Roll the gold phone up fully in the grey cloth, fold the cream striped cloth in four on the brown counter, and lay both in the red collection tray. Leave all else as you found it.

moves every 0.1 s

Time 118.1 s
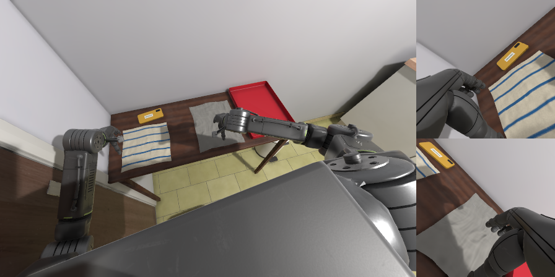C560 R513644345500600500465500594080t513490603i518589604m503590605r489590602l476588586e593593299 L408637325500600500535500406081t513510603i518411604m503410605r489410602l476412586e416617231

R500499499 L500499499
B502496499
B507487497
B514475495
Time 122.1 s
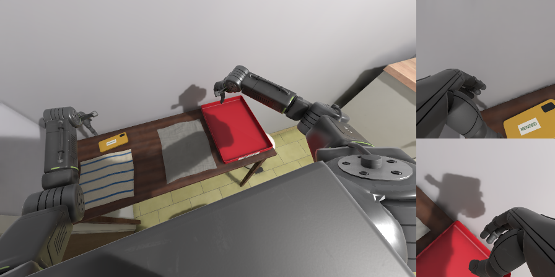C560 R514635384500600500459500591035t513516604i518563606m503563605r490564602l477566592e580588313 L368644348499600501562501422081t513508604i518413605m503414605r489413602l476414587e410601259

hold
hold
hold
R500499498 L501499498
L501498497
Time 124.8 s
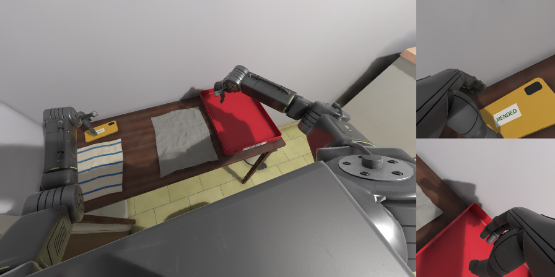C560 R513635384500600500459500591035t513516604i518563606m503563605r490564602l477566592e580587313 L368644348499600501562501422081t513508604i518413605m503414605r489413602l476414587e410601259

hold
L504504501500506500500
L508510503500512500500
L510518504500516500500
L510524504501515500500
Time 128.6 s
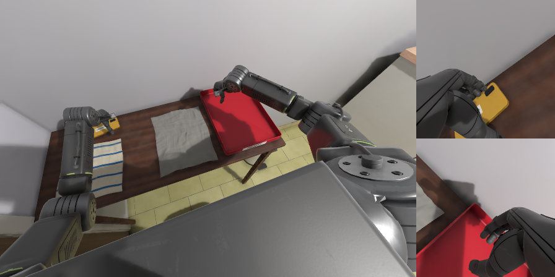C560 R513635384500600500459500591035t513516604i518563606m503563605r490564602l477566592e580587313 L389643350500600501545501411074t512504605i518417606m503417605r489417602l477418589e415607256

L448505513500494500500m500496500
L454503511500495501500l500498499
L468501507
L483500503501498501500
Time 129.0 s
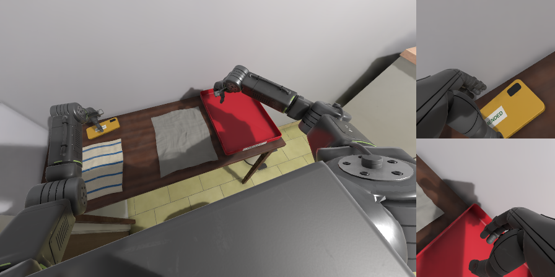C560 R513635383500600500459500591035t513516604i518563606m503563605r490564602l477566592e581587313 L373645354500600500550500413081t512508604i518414605m503413605r489413602l477414587e411599263

hold
hold
hold
hold
L499513499
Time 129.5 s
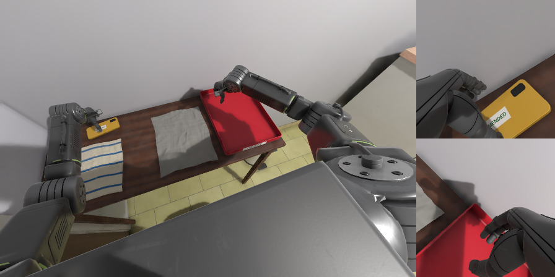C560 R513635383500600500459500591035t513516604i518563606m503563605r490564602l477566592e581587313 L372645355500600501551501414081t512508604i518414605m503413605r489413602l477414587e411598263

L497525500
L497532500
L498529500
L499519499
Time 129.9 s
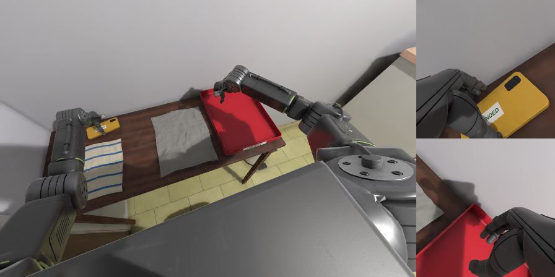C560 R513635383500600500459500591035t513516604i518563606m503563605r490564602l477566592e581587313 L372652355500600501551501414081t512508604i518414605m503413605r489413602l477414587e412596266

L500510498
L501503498
hold
hold
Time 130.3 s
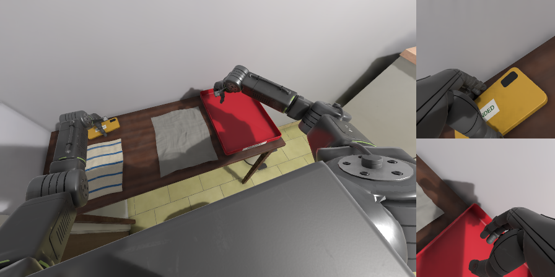C560 R513635384500600500459500591035t513516604i518563606m503563605r490564602l477566592e581587313 L371655355499600502551502414081t512508604i518414605m503413605r489413602l477414587e412596267

hold
L501501498t500493500i500504500m500506500r500505500l500504502
L501502498t500488500i500510500m500511500r500511500l500509504
Lt500491500i500510499m500512500r500511500l500509504
Lt501489502i500503501m500503501r500504500l500503501
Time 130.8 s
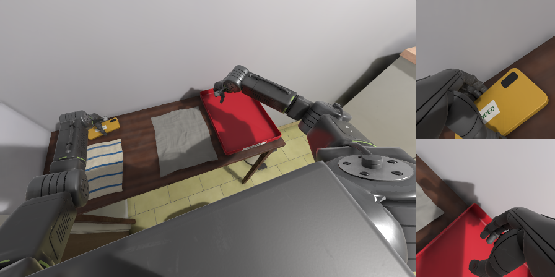C560 R513635384500600500459500591035t513516604i518563606m503563605r490564602l477566592e580587313 L371655355499600501551502414068t512502604i518422605m503421605r489422602l477423591e412596267

Lt501481502i499505502m500501501r500502500
Lt501472500i499510502m500503501r500503500
L500503499t501474499
Lt501474499i500512500m500505500r501504500
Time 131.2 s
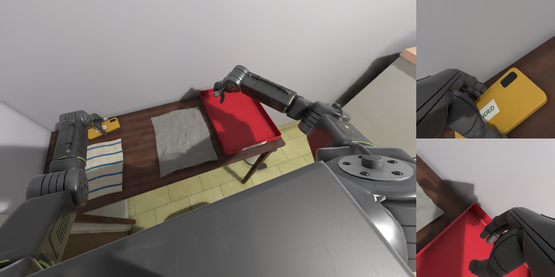C560 R513635384499600500459500591035t513516604i518563606m503563605r490564602l477566592e580587314 L371655355499600501551501414066t512500605i517421606m503421605r489421602l477422590e412595268

Lt501475499l500501501
Lr501505500
L500501499
L500493498
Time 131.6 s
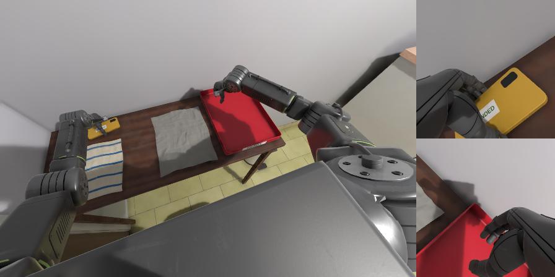C560 R513635384500600500459500591035t513516604i518563606m503563605r490564602l477566592e580587314 L371655355500600501551501414066t512500605i518422606m503421605r490422602l476422591e412595268

R499499499 L500483498
L502472498
R500497497 L508464497
L524466495500501500500
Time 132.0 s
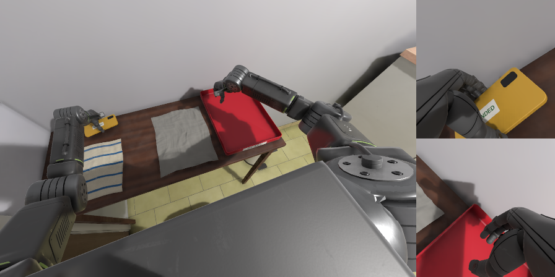C560 R513634383500600500459500591035t513516604i518563606m503563605r490564602l477566592e581587313 L373648355499600501551501414066t513500605i518421606m503421605r489422602l476423591e412597264

L542473494500502500500
R500498498 L559484493500504500500
L569491492500505500500t499475499m501505500
R500498498 L574496490500505500500
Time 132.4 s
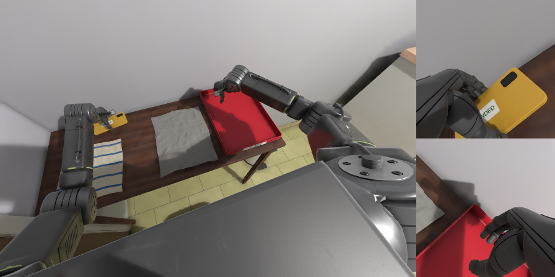C560 R513634383500600500459500591035t513516604i518563606m503563605r490564602l477566592e581587313 L387643353499600501548502412066t513500605i518421606m503421605r490421602l476423591e416605259

R500498498 L577498490500505499500e517519485
R500498497 L578499490500505499500e515515488
R499497497 L578499490500505499500e509510491
L578500490500505499500e512508495
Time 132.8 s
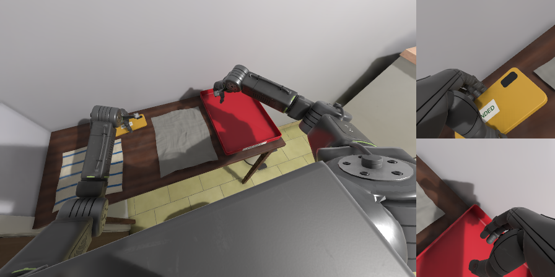C560 R513634383500600500459500591035t513516604i518563606m503563605r490564602l477566592e581587313 L413642350499600502543502410066t512500605i518421606m504421605r490421602l476423591e421611254

R499497498 L578499491500505499500e507504499
L578500491499506499500e505500504
R499498497 L578500490499506499500e504497508
R499498497 L577500490499505499500e503494513
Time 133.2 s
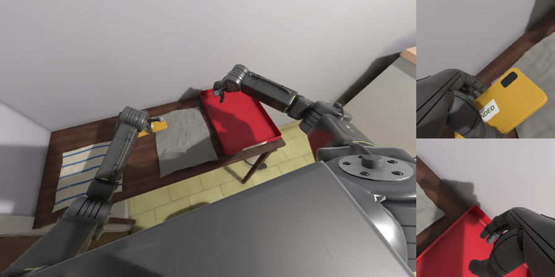C560 R512633382500600500459500591035t513516604i518563606m503563605r490564602l477566592e581587313 L437642348499600501538501407066t512500605i518421606m504421605r490421602l476423591e423612254

R499498497 L577499490500505499500e503490518
L575501490500505500500e508491520
R500498498 L570505491500505500500e510489522
L555515492e512493517
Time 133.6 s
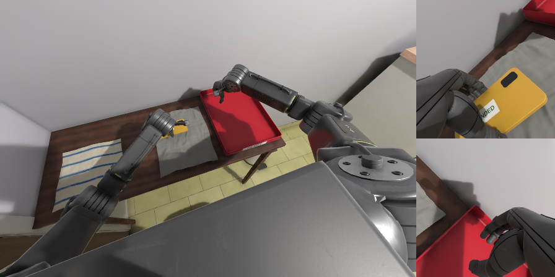C560 R512633382500600500459500591035t513516604i518563606m503563605r490564602l477566592e581587313 L460643345499600501533502406066t512499605i518421606m504421605r490421602l476423591e425609259

R499498498 L538524495500503499500
R499498498 L520530496
L509531497
L503522498
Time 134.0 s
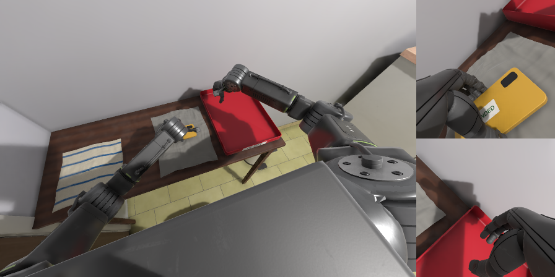C560 R512633382500600500459500591035t513516604i518563606m503563605r490564602l477566592e581587313 L467652344500600501531501405066t512499605i518421606m504421605r490421602l476423591e428609261

hold
L500504499
hold
hold
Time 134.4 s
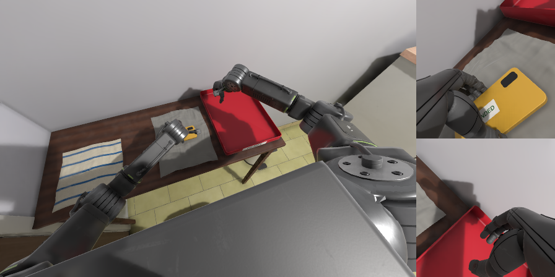C560 R512633382500600500459500591035t513516604i518563606m503563605r490564602l477566592e581586313 L468655344500600501531501405066t512499605i518421606m504421605r490421602l476423591e429610260

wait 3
R499498498
L498498499
Lt500476499i501512501m499505500r500506501
hold
hold
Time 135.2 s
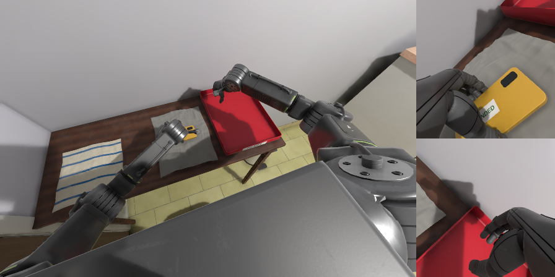C560 R512632382500600500459500591035t513516604i518563606m503563605r490564602l477566592e581586313 L467654345500600501531501405066t512499605i518421606m503421605r489421602l476423591e429610260

L500499498m500505500r500505501
hold
hold
Lt500488501i500506501m500503500r500502500
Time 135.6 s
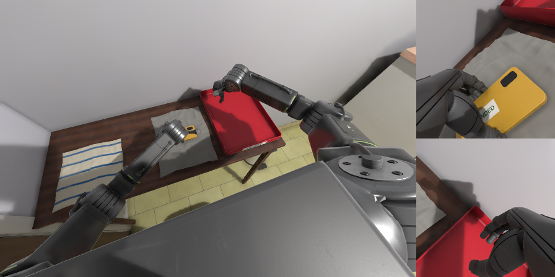C560 R512632382500600500459500591035t513516604i518563606m503563605r490564602l477566592e581586313 L467654344500600501531501405066t512499605i519421606m503421605r489421603l476423591e429610260

L499499499t500501500i500501500m499500500r500500499
Li500499500m500499500r500499500l500499500
Lt500501500i500498500m500498500r500498500l500498499
Lt500501500i500498500m500497500r500497500l500497499
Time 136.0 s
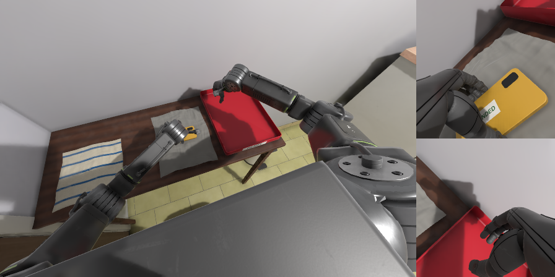C560 R512632382500600500459500591035t513516604i518563606m503563605r490564602l477566592e581586313 L467654344500600501531501405070t512502605i519419606m503419605r489420603l477423591e429610260

Lt500502500i500498500m500497500r500497500l500496499
Lt500502500m500497500r500497500l500496498
Lt500502500i500498500m500497500l500494497
Lt500502500i499498500r500498500
hold
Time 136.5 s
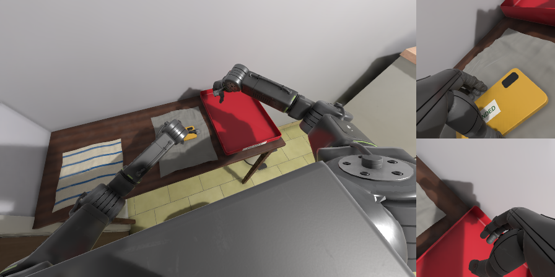C560 R512632382500600500459500591035t513516604i518563606m503563605r490564602l477566592e581586313 L467654344500600501531501405077t512505605i518416606m503415605r489416603l477418589e429610260

L500495499
L500486499t501501500
L500482499m501500500
Li500499500
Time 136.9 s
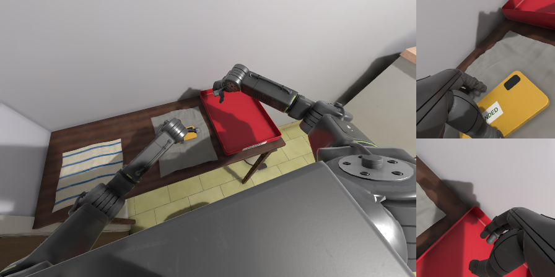C560 R512632382500600500459500591035t513516604i518563606m503563605r490564602l477566592e581586313 L467652344500600501531501405079t513507604i518415606m503415605r489415603l477416588e428610261

hold
hold
L499498499
hold
hold
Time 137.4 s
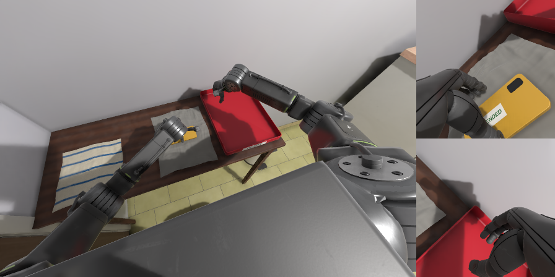C560 R512632382500600500459500591035t513516604i518563606m503563605r490564602l477566592e581586313 L467650344500600501531501405079t513507604i518415606m504415605r489415603l477416588e428609261

R490503498 L496490501t500494500i500503500m500505500r500504500l500505502
R480507498 L490483505500501500500t500489500i500508500m500511500r500510500l500510504
R466514497500501499500 L475483514500502500500t500489500i500508499m500512500r500511500l500512503
R455519497 L459489524499503500500t500490500m500512500r500511500l500512501
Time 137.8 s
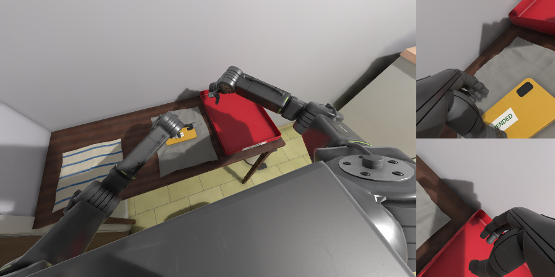C560 R506635382500600500459500591035t513516604i518563606m503563605r490564602l477566592e577588314 L463646347500600501530501405058t513496605i518425606m504426605r489425603l477430593e426608262

R447522496 L447496531499504500500t499489500i500507499m500512500r500511500e479481512
R443523496 L442499534499504500500t500490500i500511500m500505500r500509500e479478514
R445524495500501500500 L441501535500504500500t500497500i500511500m500505500l499499499
R450525496 L444503533500504500500t500497500i500505500l500499500
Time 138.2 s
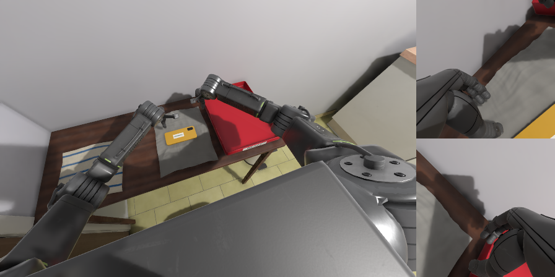C560 R489643381500600499460501592035t513516604i518563606m503563605r490564602l477566592e563593316 L446646358500600499526499403039t513487605i518436605m504435606r489435603l477435592e420602265

R462528496 L453510527
R476529497 L466518520500502500500t500489498i500504499m500503499
R488529498 L480525511t500498500i500502500m500501500
R495526498 L492526505501501500500t500502500i500500501
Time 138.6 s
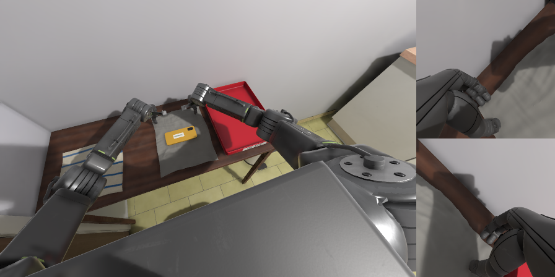C560 R482651380501600499461501592035t513516604i518563606m503563605r490564602l477566592e552596315 L436651364500600499523499403030t513480604i518438605m504438605r489436603l477434592e420598269

R499518498 L497519500i500499500
hold
Lt500501500
Lm499499500
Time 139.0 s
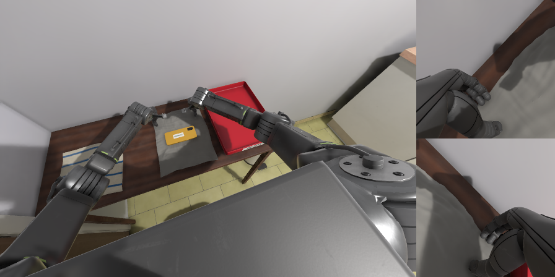C560 R481655380500600500460500592035t513516604i518564606m503563605r490564602l477566592e550598314 L435655365500600500523500403034t513484604i518437605m504437605r489436603l477434592e421599270

L501502499
hold
Rt500503500i500496500m500497500r500497500l500499500 Lt500497500i500502500m500502500r500504500
R501502496t500505500i500494500m500495500r500495500l500496500 L501503496t500495500i500504500m500504500r500506499l500503500
R501502494r500495500 L502503494m500504500r500506499
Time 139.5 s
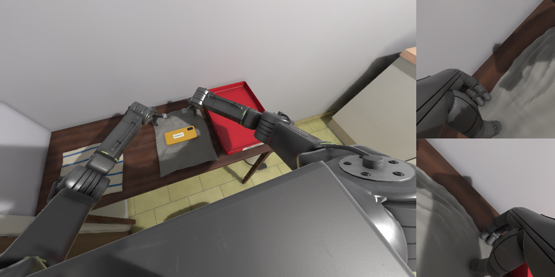C560 R481655380500600500460500592028t513519604i518560606m503560605r490560602l477563592e550598314 L435655365500600500523500403030t512483605i517440605m503440605r489440602l477436592e421599270

R502503493t500504500i500494500m500495500r500495500l500497500 L502503493t500495500i500504500m500504500r500506500l500503500
R502503494t500504500i500494500m500495500r500495500l500496500 L503503494t500496500i500503500m500504500l500503500
R502503494t500504500i500494500m500495500r500495500l500496500 L502503494t501496500i500504500m500504500r500505500l500503500
R502503494t500504500i500493500m500495500r500494500l500496500 L502503495t501496500m500504500r500505500l500504500
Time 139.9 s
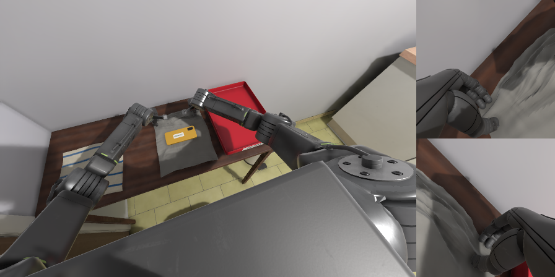C560 R481655379500600500460500592019t513523605i517555606m503554605r490554602l477559592e551598314 L436655363500600500523500403020t511477604i517444605m503445605r489446602l477440592e420600269

R502503494t500504500i500493500m500495500r500494500l500495500 L502503495t501496500i500503500m500504500r500505500l500504500
R502503495t500504500i500493499m500495500r500494500l500495500 L502503495i500503500m500504500r500505500l500504500
R502503495t500504500i500492499m500495500r500494500l500495500 L502503495t501497500i500503500m500504500r500506500l500505500
R502503495t500505500i500493499m500495500r500494500l500494500 L502503495t502497500i500503500m500504500r500506500l500506500
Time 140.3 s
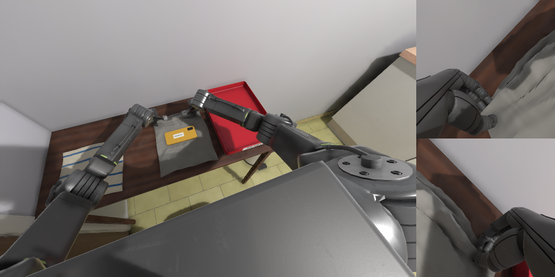C560 R481655378500600500460500592007t513528605i517547605m503548605r490546603l477553592e552599314 L436655362500600500523500403012t511473604i517448605m503449605r489453602l477445592e420600268

R502503495t500505500i500495500m500495500r500494500l500494500 L502503494t501497501i500503501m500504501r500506500l500506500
R502503495t500505500i500495500m500495500r500494500l500494500 L502503494t501497501i500503501m500504501r500506500l500506500
R502503495t500505500i500494499m500495500r500495499l500494500 L502503494t501497500i500504500m500505500r500506500l500506500
R502503495t500506500i500494498m500495500l500494500 L502504494t501495500i501506500m500505500l500506499
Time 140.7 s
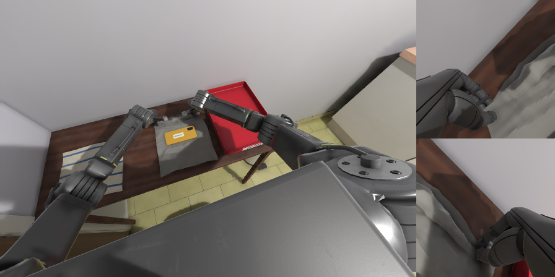C560 R481655377500600500460500592000t513532605i518544606m503542605r489540602l477546592e553599313 L436655361500600501523501403003t512469604i517452605m503454605r489459603l477452592e419601267

Rt500506500m500495500l500494499 Lt501495500i501505500m500505500l500506499
R502503496i500498499m500499499r500499500 Li500505500m500505500l500506500
Rt501513495i499495498m500496498 L501504497t500494500i500506499
Rt502521490i498489495m501494496 Lt500495499i500507498m500500499
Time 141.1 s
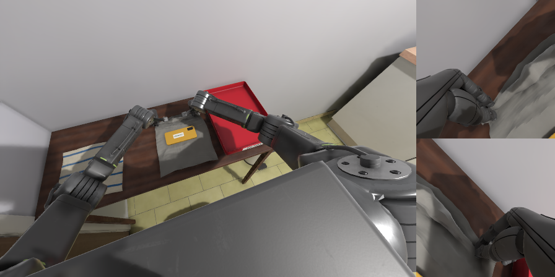C560 R482655376500600500460500592000t513535605i518541605m503542606r489538602l476540591e553599313 L437655361500600501523501403000t512467606i518456606m503457606r489462603l476460592e419601266

R501503499t503526487i498486494m501491496 Lt501491497i499506498m500503498
Rt503524488 Lt502482493i498510496m501507497
Lt503474488i498514494m501510496
Lt504472487i499516493
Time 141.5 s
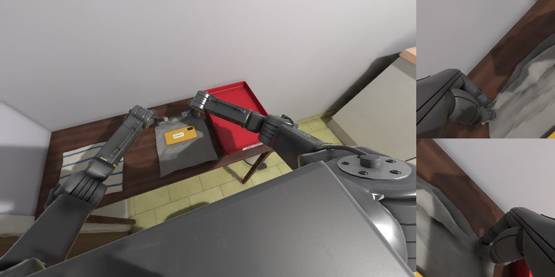C560 R482655376500600500460500592000t511537604i518538604m502541606r489538602l476540591e553600313 L437655361500600500523500403000t512466605i517456606m504458606r489462603l476460592e419601266

Li499516493
R502502499 L500503498
R502498499 L500499498
R502492499e504495504 L500494498
R502484500 L500485498
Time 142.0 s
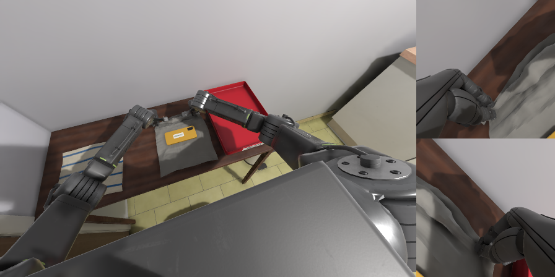C560 R482654375500600500460500592000t511538604i518538604m502542606r489538602l476540591e554599313 L437654360500600500523500403000t512466605i518456606m504458606r489462603l476460592e419601266

R501477500 L500478498
R501480499 L500479498
R500486498
hold
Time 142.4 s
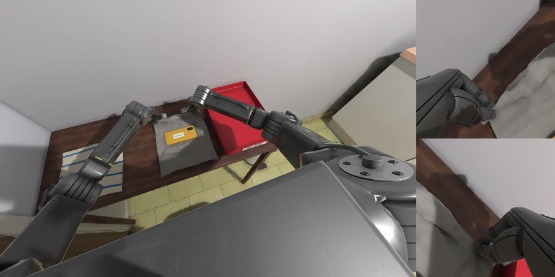C560 R482649375500600500461500592000t511538604i518538604m502542606r489538602l476540591e556597314 L437649360500600500523500403000t512466605i518456606m504458606r489462603l476460592e417600266

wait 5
L501500499
R501500500
hold
hold
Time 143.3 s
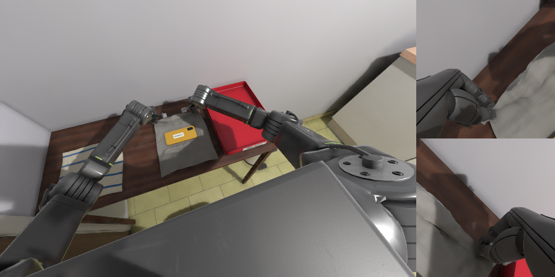C560 R482649375500600500461501592000t511538604i518538604m502542606r489538602l476540591e556597314 L437649360500600500523500403000t512466605i518456606m504458606r489462603l476460592e417600265

hold
R504496486502500501500 L504495486502500500500
R509492472504500502500 L509491472504500501500e485509478
R515487455509500504500 L514487456510500502500e478516461
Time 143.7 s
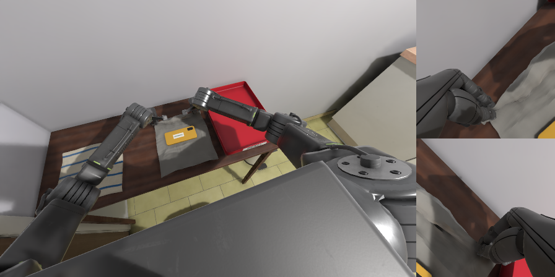C560 R483648372500600501461499592000t511538604i518538604m502542606r489538602l476540591e559598313 L438648357500600501523501403000t512466605i518456606m504458606r489462603l476460592e416602262

R519486444514500506500 L518485444515500504500e477520450
R521494437517500507500 L520494438518500504500
R520505436517500507500 L521505437517500504500
R517516444512500506500m502490495 L518517445513500502500
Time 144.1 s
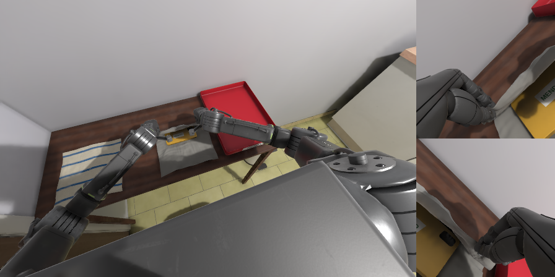C560 R489645356493598517461482590000t511539604i518538604m502542607r489538602l476540591e573603304 L443645341495598518523519404000t512466605i518457606m504458606r489462603l476460592e409608246

R513522456508500504500 L514522457508500501500
R508518473t505522489 L509518473
R504511486i498489494 L505511486
hold
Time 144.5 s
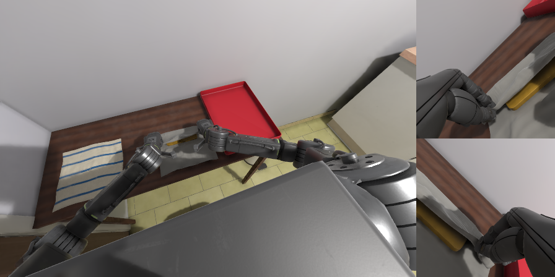C560 R492651345490597524462474589000t510540603i518538604m501542607r489538602l476540591e579607295 L447651330494597525523525406000t512466605i518457606m504458606r489462603l476460592e410613236

hold
hold
hold
R501499498t505520490 L500499497t504474487i498515493
R501499497t504511495i500497498m502497497r499506501l498505502 L500499497t502483493i499507497m500502498r500494501l499495501
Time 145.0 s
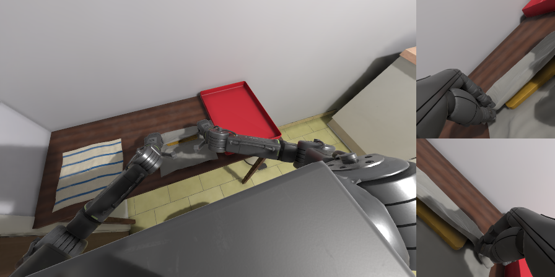C560 R492651345490597524462474589000t510540603i517538604m501542607r489538602l476540591e579607295 L447651330495597525523525406000t512466605i518456606m503458606r489461603l476460592e410613236

R501499496t503491501i501515503m502510499r499515501l498514502e502497502 L501499496t501503498i500489501m500489500r499485501l498482502
R502498494499500500500t502477501i500521501m501517499r500520501l500521501 L502498494t501517500i500482500m500483500r499476501l500478500
R504496487496500498500t502473502i499519501m501518499r500518500l501517499 L504496487496500500500t501521500i499481500m500485499r500483500
R507493477492499497500t500482500i499513499m501513499r501511499 L507493478492501499500i499488499m500488499r501492498l502493499
